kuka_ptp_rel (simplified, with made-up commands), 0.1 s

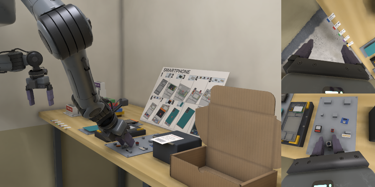R joints 8 58 -68 103 16 -28 -123, 407 -266 844, 68 19 -71, 27 -96 0, 29. L joints -32 1 1 131 -12 -92 -132, 273 244 928, 12 3 -99, 59 -81 5, 94. Torso joints 571. Base. Camera -178 -1126 1180, 60 79 -15, 80 -60 0

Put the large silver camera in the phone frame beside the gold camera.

R: GRIP(14.4)
